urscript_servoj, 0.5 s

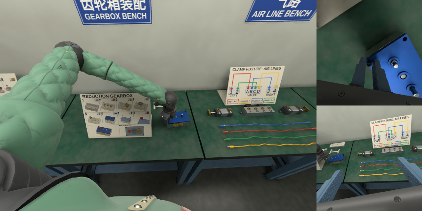R joints -14 47 68 135 -81 92 -10, 421 -583 1372, 77 40 -50, 46 -89 1, 110. L joints 87 36 -119 113 -106 63 147, 634 98 890, 0 0 -100, 91 -41 0, 14. Torso joints 832. Base. Head 16 47. Camera 136 18 1590, 65 19 -73, 28 -96 0
servoj([-0.2383, 0.8219, 1.1940, 2.3590, -1.4152, 1.6032, -0.1684]) # right
rq_move(0) # right
servoj([1.5143, 0.6209, -2.0753, 1.9660, -1.8492, 1.0989, 2.5713]) # left
rq_move(222) # left
set_torso([0.832])
set_base([0.000, 0.000, 0.0000])
set_head([0.2792, 0.8204])

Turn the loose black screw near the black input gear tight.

servoj([-0.2383, 0.8224, 1.1931, 2.3584, -1.4157, 1.6027, -0.1684]) # right
servoj([1.5108, 0.6185, -2.0756, 1.9622, -1.8501, 1.0984, 2.5709]) # left
rq_move(254) # left
set_base([0.000, 0.000, 0.0001])
set_head([0.2782, 0.8202])
